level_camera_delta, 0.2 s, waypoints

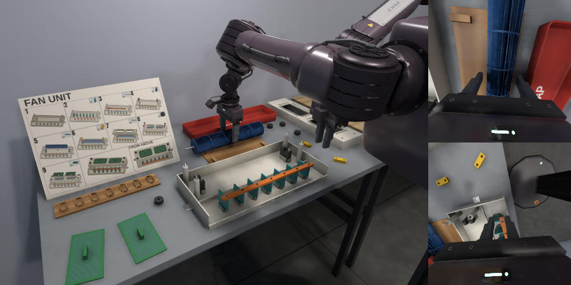R 332 438 755, 0 100 0, 35 0 -94, 24. L 60 531 967, 0 100 0, -50 0 87, 75. Base. Camera 569, 0 51 86, 100 -1 0

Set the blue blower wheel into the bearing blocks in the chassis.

R500500499 L500513500501500500500 B500500500
